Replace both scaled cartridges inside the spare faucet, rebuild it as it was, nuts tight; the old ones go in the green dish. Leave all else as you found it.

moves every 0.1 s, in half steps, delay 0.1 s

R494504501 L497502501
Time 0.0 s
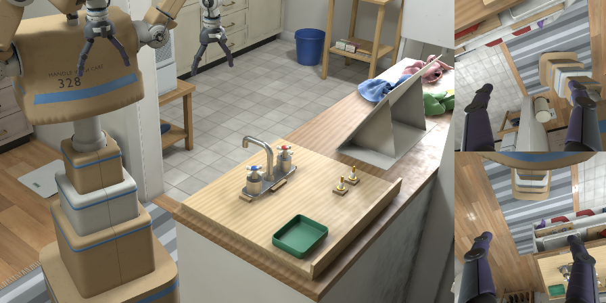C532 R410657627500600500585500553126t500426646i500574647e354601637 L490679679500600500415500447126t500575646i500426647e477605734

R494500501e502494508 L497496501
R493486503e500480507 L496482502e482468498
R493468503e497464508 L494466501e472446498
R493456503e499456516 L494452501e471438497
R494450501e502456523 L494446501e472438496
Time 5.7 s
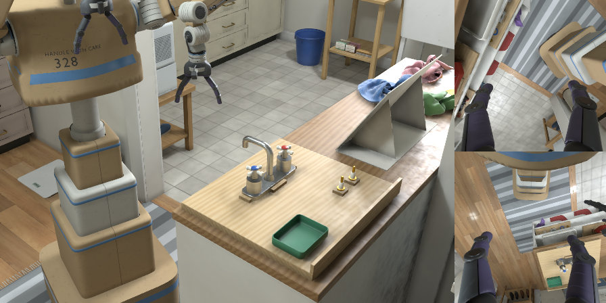C532 R410640627500600500585500553126t500426646i500574647e354584638 L478707673500600500400500506126t500575646i500426647e503621715

hold
R487520491500506500500t500504500i500496500 L488496489t500496500i500505500
R477538480500512500500t500512500i500488500e479496445 L476488474t500488500i500512500
R466558465500520500500t500512500e462498417 L461480455t500488500i500512500
R458572458499526497500t500510499i500490499e456504411 L449474442t500490500i500511500
R458580455499528497500t500507500i500490500e462516412 L446472437t500493500i500510500
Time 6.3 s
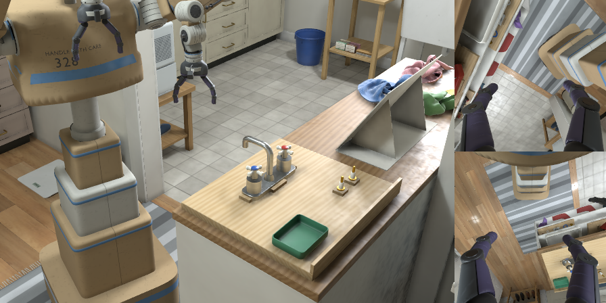C532 R407646622499600500589501546111t500436646i500563647e349583627 L474704668500600500400500506111t500564646i500437647e501618708

R458580455500528500500t500505500i500496500 L446470437t500495500i500504500
R458582455500530500500t500505500i500495500 L444470436t500495500i500504500
R458582455500530500500t500500501i500490501 L444470436t500500501i500509501
R457582452500530500500t500519501i500463497 L442470432t500482501i500536497
R456580451498528499500t500502500i500500499 L442470432t500498499i500500499e444470443
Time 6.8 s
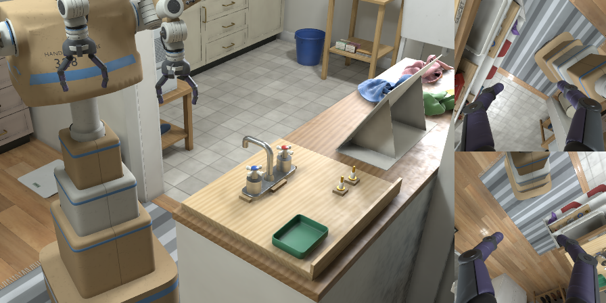C532 R397667610500600500598500521092t500445646i500553647e341591604 L460696651500600500400500506092t500556647i500447647e492610690

R457578452498528499500i500510499 L446472437
R460572459500526500500 L450474445i500482500
R471558468500522500500t500497499 L461480457
R480538479498514499500e488514485 L476488474
R491518492 L489496491
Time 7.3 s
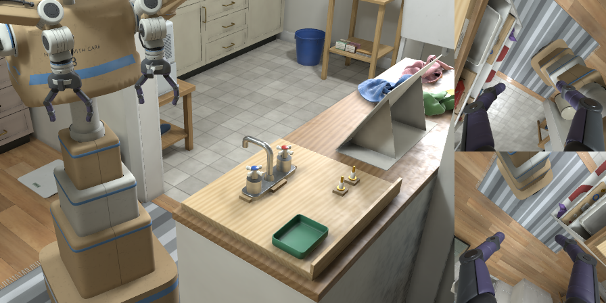C532 R387686598500600500600500497089t500447646i500552647e335602590 L447689635500600501400500506089t500553646i500448647e478605677

R497506501 L496500499
R499502504500500500500
L501502503
R499502502
hold
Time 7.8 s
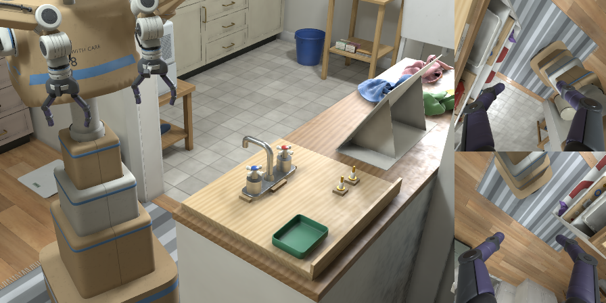C532 R386688597501600500600499494090t500447646i500553646e334603589 L446688633500600500400500506090t500553646i500447647e477604676

L501502503
R498502503 L502502504
hold
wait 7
B501501501
B505503503
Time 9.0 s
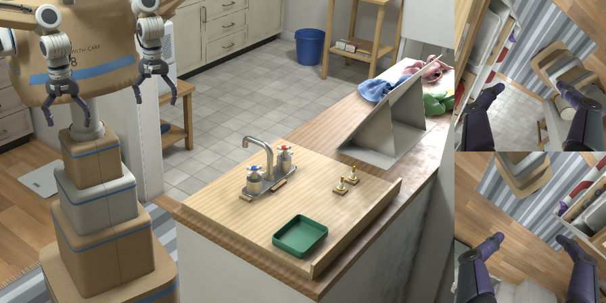C532 R386688597501600500600499494090t500447646i500553646e334603589 L446688633500600500400500506090t500553646i500447647e477604676

B510506507
R502504501 B516510511
B522514515
B528517519
B532520523
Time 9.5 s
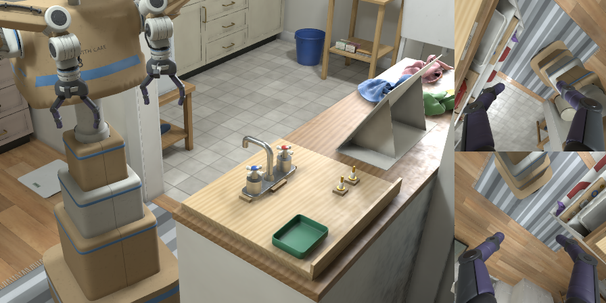C532 R395689594501600500600499497090t500447646i500553646e344603584 L454688632500600500400500503090t500554646i500447647e484604676

B536523525
B539525527
B542527529
B544529531
B544529531
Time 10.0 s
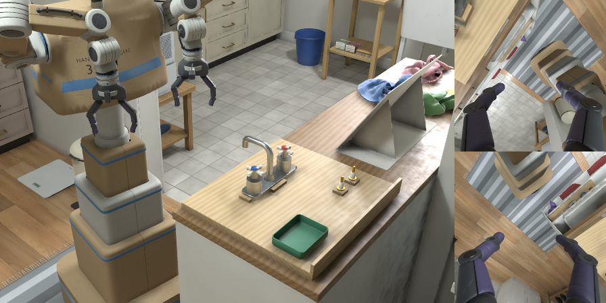C532 R425689587501600500600499507090t500447646i500553646e374603573 L480688631500600500400500494090t500554646i500447647e505604677

B543528531
B542527530
B541526529
B539525527
B535522524
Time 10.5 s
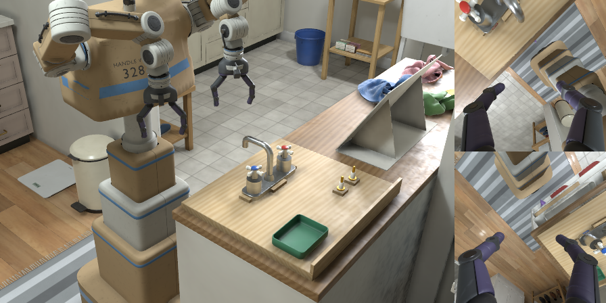C532 R460688583501600500598499518090t500447646i500553646e411603563 L510688632500600500402500482090t500554646i500447647e530604681

B531520521
B526517518
B521513514
B515509511
B509506507
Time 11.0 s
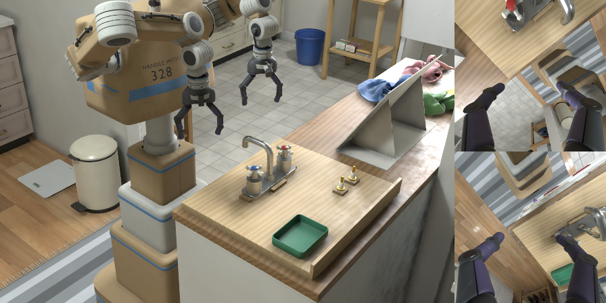C532 R484689582500600500597500525090t500447646i500553646e437603558 L531688635500600500403500475090t500553646i500447647e547604685

hold
hold
hold
hold
hold
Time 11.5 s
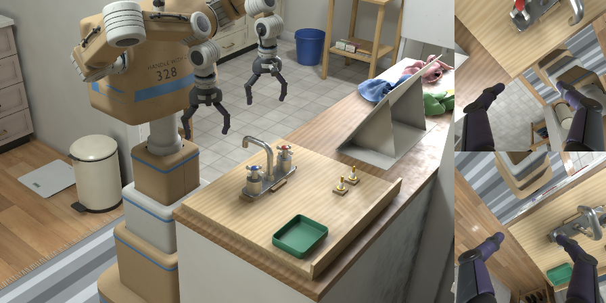C532 R488688582501600500597499526090t500447646i500553646e441603558 L533688636500600500403500474090t500554646i500447647e549604686

hold
hold
hold
hold
hold
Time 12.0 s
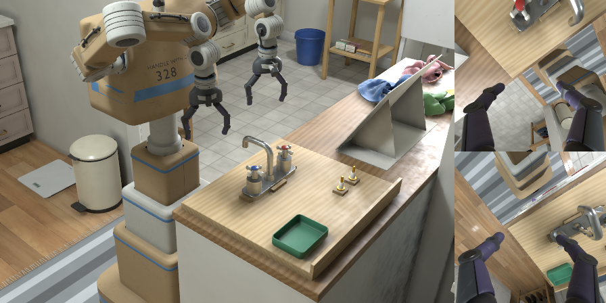C532 R488689582500600500597499526090t500447646i500553646e441603558 L533688636500600500403500474090t500554646i500447647e549604686

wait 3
B501500500
B506499498
B512499496
B514499495
B509499497
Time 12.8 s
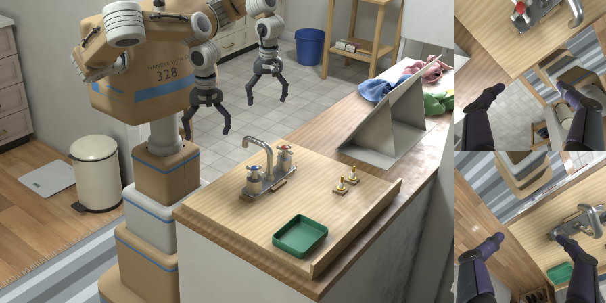C532 R489688581501600500597499526090t500447646i500553646e442603556 L535688634500600500403500475090t500554646i500447647e551604684

hold
hold
hold
hold
hold
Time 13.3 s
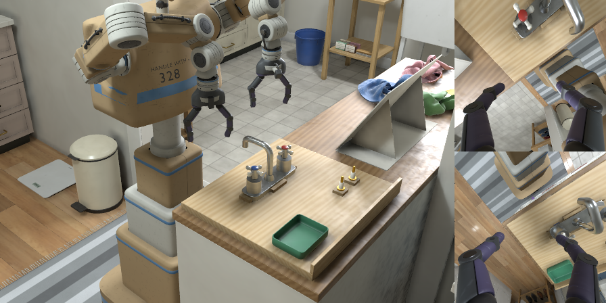C532 R490688579501600500597499525090t500447646i500553646e443603555 L536688632500600500403500475090t500554646i500447647e552604682

R519502496500502500500t500513500i500490500 L506502480500502500500t500487500i500509500
R540502493500506500500t500516500i500488500 L511502459500506500500t500484500i500512500
R567504487500510500500t500512500i500488500 L519504436500510500500t500488500i500512500
R588506484500514500500t500504500i500488500 L526506414498514499500t500496500i500512500
R596512482498514499500i500489500 L529514406498516499500t500499500i500511500
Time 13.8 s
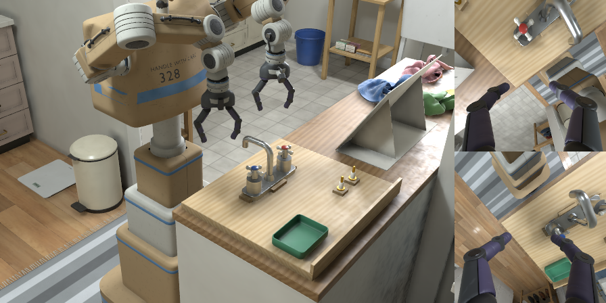C532 R499689577500600500598500521065t500461646i500542646e449605558 L539688623500600501402500479065t500539646i500457647e549605675

R596522482498514499500t500504500i500495500 L528526408498514499500t500497500i500505500
R579548486498512499500i500496500 L522550423498512499500t500496500i500504500
R554568491499508497500t500505500 L517568446498510499500t500495500
R529564496498504496500t500504499i500494499 L508564469t500499500i500501500
R513548499t500516497i500477494 L501548488t500491499i500515497
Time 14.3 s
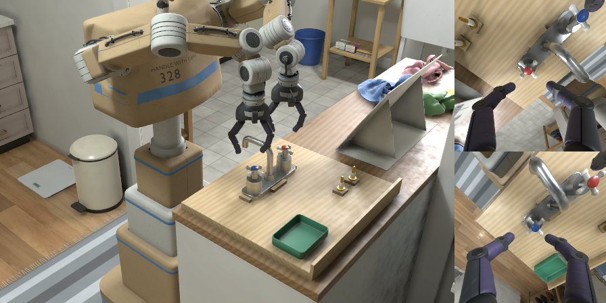C532 R520698572499600501599501510051t500465646i500533647e467616571 L546698602499600501400499491052t500535646i500467647e538615656

R501528503t500507499i500491498 L497528501t500499500i500502500
Rt500497501i500506502 Lt500489498i500515496
Ri500513503 L498504503t500502501i500494501
R497502501
Lt500505501
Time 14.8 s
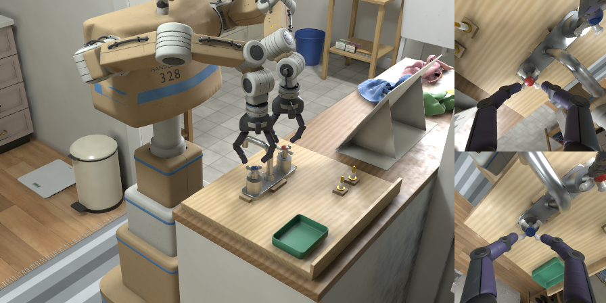C532 R522704572500600500600500510042t500469646i500528646e468620570 L546704600499600500400499491033t500527645i500478645e539619654

hold
hold
hold
hold
hold
hold
R496502502
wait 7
R496518502500502500500t500505500i500496500 L498518506498502499500t500495500i500505500
R495534504500504500500e509514504 L499534509
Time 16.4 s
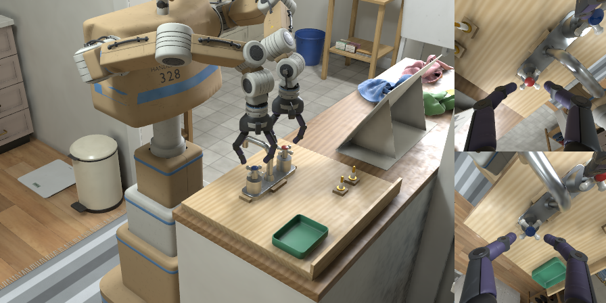C532 R522704572500600500600500510047t500468646i500531646e468620570 L546704600499600500400499491046t500532646i500469647e539619654

R498542503t500505500i500495500e509518504 L500542507t500495500i500505500
R498540503t500505500i500496500 L501540503t500495500i500505500
R496530502500500500500t500505500i500496500 L498530503t500495500i500505500
R494518501t500505500i500496500 L498516503t500495500i500505500
Rt500505500i500496500 L498508503t500495500i500505500
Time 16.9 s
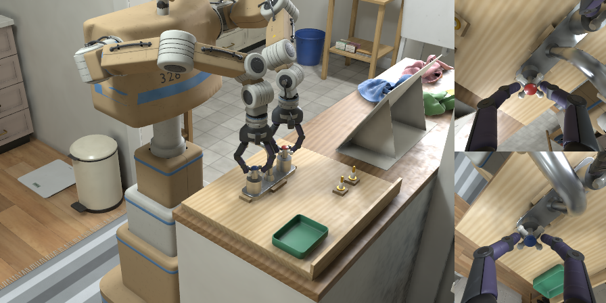C532 R522713572500600500600500508033t500476646i500525646e470624569 L547713601500600500400500492031t500524646i500476647e541624654

Rt500505500i500496500 Lt500495500i500505500
Rt500505500i500496500 Lt500495500i500505500
Rt500505500i500496500 Lt500495500i500505500
Rt500505500i500496500 Lt500499500i500502500
R499502502t500501500i500500501 Lt500492497i500512496
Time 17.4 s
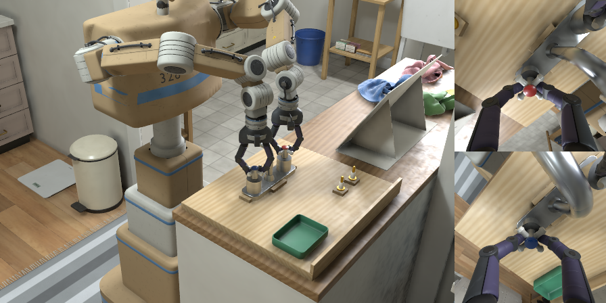C532 R522714572500600500600500508020t500483646i500520646e470625569 L547714601500600500400500492019t500517647i500482647e541625654

Rt500508497i500488496 Lt500484493i500523490
R499500502t500516493i500477490 L498500503t500478489i500531483
R497488501t500522489i500470484 L498488503i500530484
R496474502t500521489i500471485 L498474503t500478490i500531484
R496458502t500522489i500471485 L498458503
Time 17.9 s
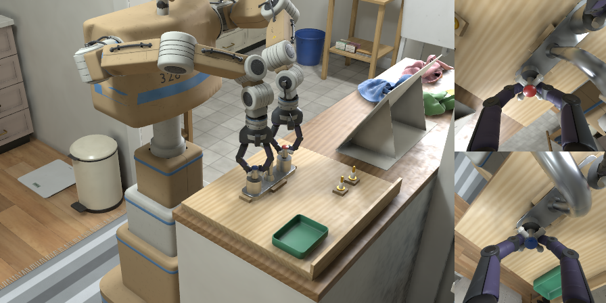C532 R522713572500600500600500508015t500485646i500517646e470624569 L547713601500600500400500492015t500516646i500484646e541624654

R497450501 L501450503501500498500t500479490
R495452482 L515452510
R489464462 L537464517
R482488433 L566486527
R480512415 L583512531
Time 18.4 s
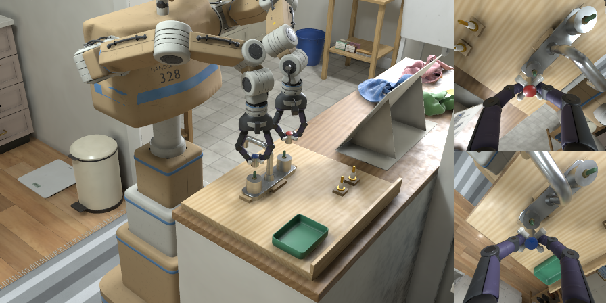C532 R522702568500600500600500508015t500486646i500517646e467618569 L551702602501600500400501492015t500515646i500484646e541617656

R479536409 L586536533
R479554416 L580554532
R483574436e507562476 L563574525
R487588455e511576481 L543588519
R488590475e511574491 L524590514
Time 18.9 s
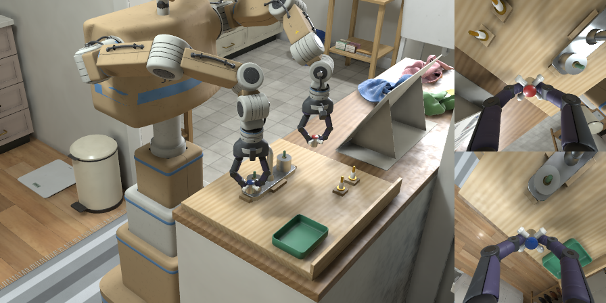C532 R518712547500600501600500508015t500486646i500517646e465627561 L571712609500600500400500492015t500515646i500484646e548625660

R492578490 L512578508
R496552499 L502550504
R496530502 L498530503
R496512502
L495506504
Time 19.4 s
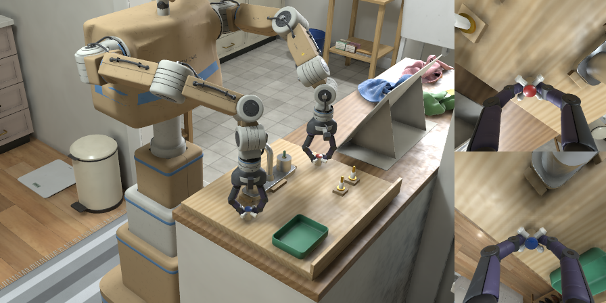C532 R517729543499600500600500508015t500486646i500517646e467640559 L575728611500600500400500492015t500515646i500484646e550636658

R495502504
L498502503
R496502502
hold
hold
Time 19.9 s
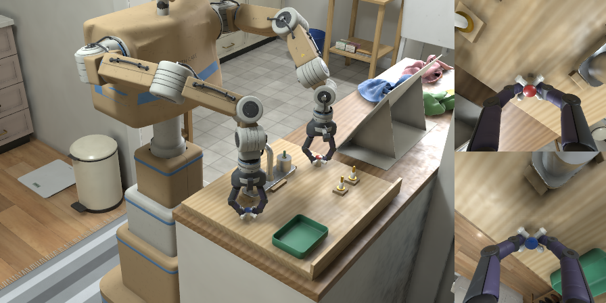C532 R517729543500600500600500508015t500486646i500517646e467640559 L575729611500600500400500492015t500515646i500484646e551637658

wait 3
L495500504
hold
hold
L498500503
hold
Rt500516493i500477490 Lt500484493i500524489
R495502504t500506498i500492498 L498502503t500494498i500509497
Rt500499500i500501500 L498504503t500501500i500499500
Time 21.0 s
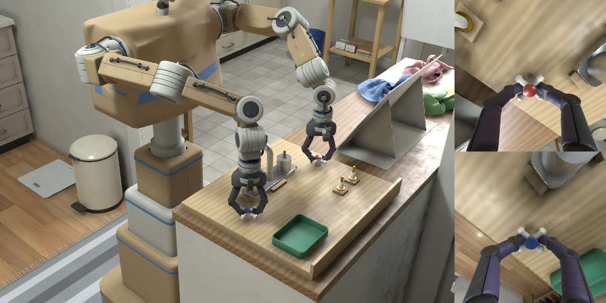C532 R517729543500600500600500508015t500486646i500517646e467640559 L575729611500600500400500492015t500516646i500484646e551636658

R496504502t500497500i500503500 Lt500503500i500497500
R496498502t500495500i500504500 L498498503t500505500i500495500
R496474502t500481500i500517500 L498472503t500517500i500483500
R497444505t500473500i500525500 L493444503t500526500i500474500
R498420521t500479500i500519500 L479420498t500520500i500479500
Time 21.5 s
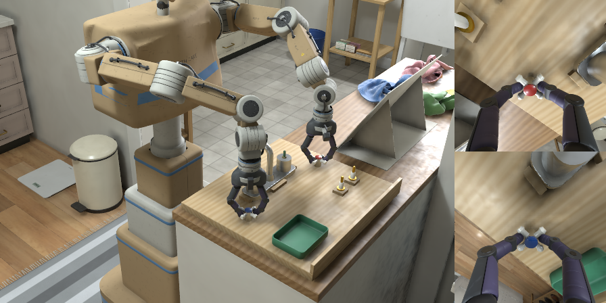C532 R517727543500600500600500508031t500477646i500524646e466639559 L575727611500600500400500492031t500524646i500477647e551635659

R502414540 L460414492i500488500
R508434570 L430436482
R513462600 L403464472
R514490608 L396490469
R516504602e526490544 L403502469
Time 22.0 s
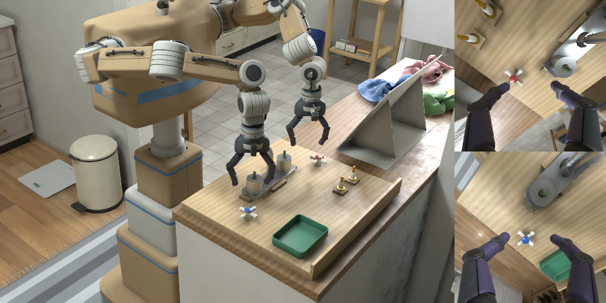C532 R519709556500600500600500508070t500456646i500543646e466627562 L562709606501600500400501492071t500544646i500456647e546622659

R511518574e522494536 L428516478
R504526541e514504522 L461526491
R501522517 L482524498
R498512506
hold
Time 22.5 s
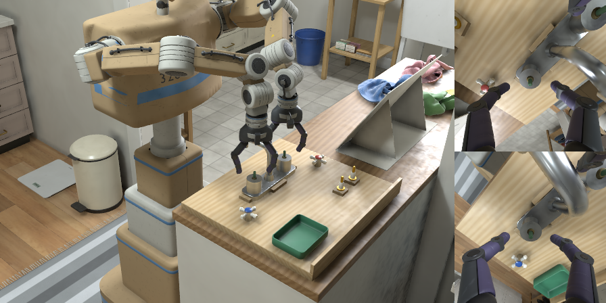C532 R522713572499600500600501508070t500456646i500543646e470627569 L547713601501600500400501492071t500544646i500456647e541624654

hold
hold
L499502502
hold
hold
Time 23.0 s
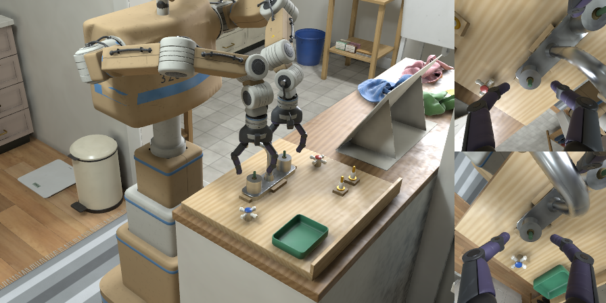C532 R522713572500600500600500508070t500456646i500543646e470627568 L547713601500600500400500492071t500544646i500456647e541624654

hold
R497518501t500505500i500495500 L499516502t500495500i500504500
R497532501 L499532502
R499540502t500505500i500495500 L499540502t500495500i500505500
R499536502t500505500i500495500 L497538501t500495500i500505500
R496528502t500505500i500495500 L496528502t500495500i500505500
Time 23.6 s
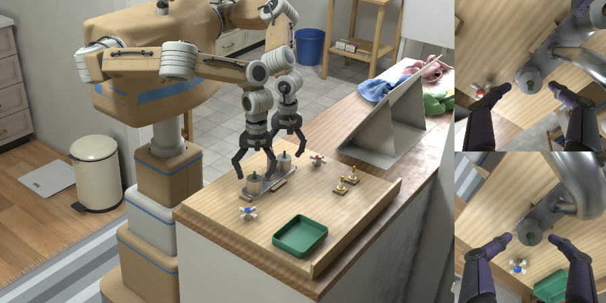C532 R522718572500600500600500508061t500461646i500539646e471631568 L547718601500600500400500492063t500539646i500460647e541627653

R496516502t500505500i500495500 L498516503t500495500i500505500
R496508502t500505500i500495500 L498508503t500495500i500505500
Rt500505500i500495500 Lt500495500i500506500
Rt500505500i500495500 Lt500495500i500506500
Rt500505500i500495500 Lt500495500i500506500
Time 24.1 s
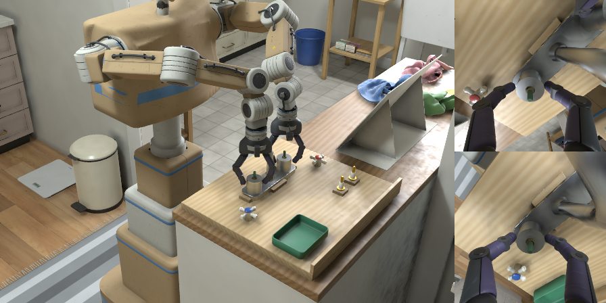C532 R522722572500600500600500508047t500469646i500532647e471633568 L547722601500600500400500492048t500531646i500467647e541630652

Rt500506500i500495500 Lt500495500i500506500
Rt500504499i500495499 Lt500497499i500505498
Rt500509497i500486496 Lt500491497i500515496
R497498501t500515495i500476493 L499498502t500485495i500523492
R497476501t500516495i500475492 L498476503t500483494i500525491
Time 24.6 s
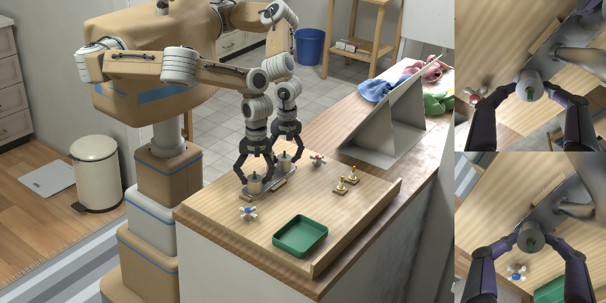C532 R522722572500600500600500508040t500473646i500529646e471633568 L547722601500600500400500492040t500528646i500471647e541630652

R496448502t500517495i500474492 L498448503t500483495i500526492
R496426502 L498426503i500525492
R494416501 L498416506
R481432489 L507432522
R462460475 L521460540
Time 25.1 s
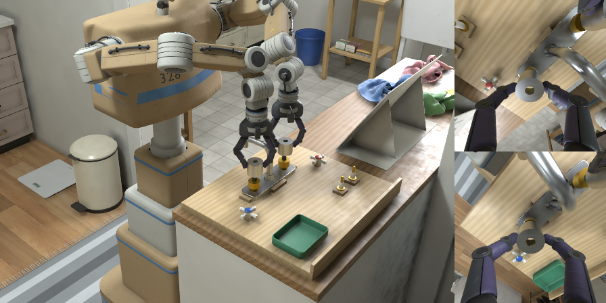C532 R522706572500600500600500508039t500473646i500528646e469624568 L547706601501600500400501492038t500527646i500472646e540620655

R442494454e455476448 L536494565
R428524442 L545524580
R430558446 L544558578e564524555
R446580459 L533580558
R464588474 L521590538
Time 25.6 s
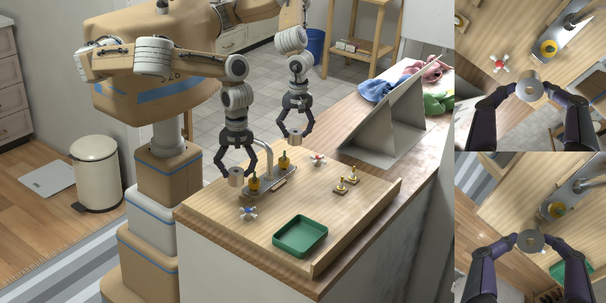C532 R507711560500600500600500508039t500473646i500528646e457622554 L557711618500600500400500492038t500527646i500472646e552617668

R480584487 L510584521500500500500
R491558499 L502558508
R496534502 L499534504
R496514502 L496514502
hold
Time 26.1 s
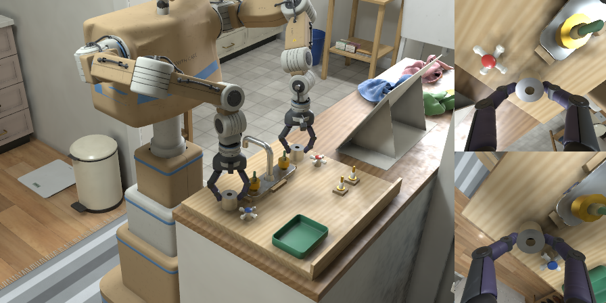C532 R504726557500600500600500508039t500473646i500528646e456632549 L559726621500600500400500492038t500527646i500472646e558628669

R499502502
hold
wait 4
L499502502
L500502500
hold
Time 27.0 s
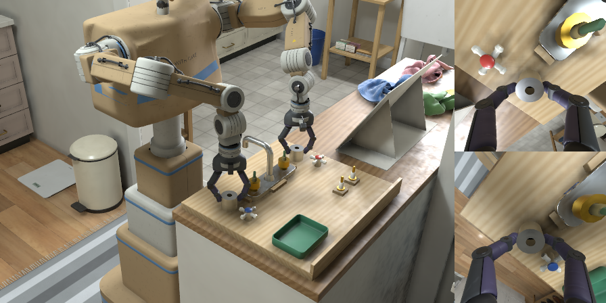C532 R504726557500600500600500508039t500473646i500528646e456633549 L559726621500600500400500492038t500527646i500472646e558629669

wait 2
R497502501t500509498i500487497 Lt500491498i500513497
Rt500501500i500499500 L499504502t500501500i500501500
Rt500498500i500502500 Lt500502500i500498500
R499500502t500496500i500504500 L498500503t500504500i500496500
R499480502t500489500i500510500 L496480502t500510500i500490500
R499456504t500489500 L496454499t500510500
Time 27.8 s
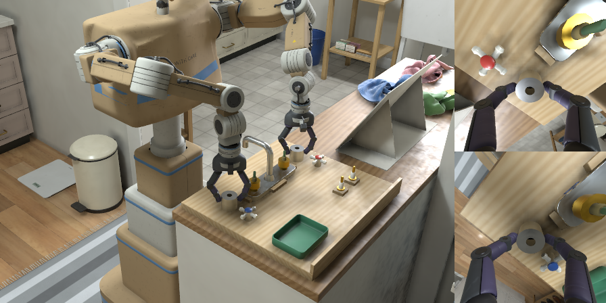C532 R504726557500600500600500508044t500470646i500531647e456633549 L559727621500600500400500492044t500530646i500469647e558629669

R507432512t500493500i500506500e501450517 L489432491t500506500i500494500
R520426521t500498500 L483426479
R542442538 L469442453
R562468555 L456468432
R568492560t500501500 L450492423
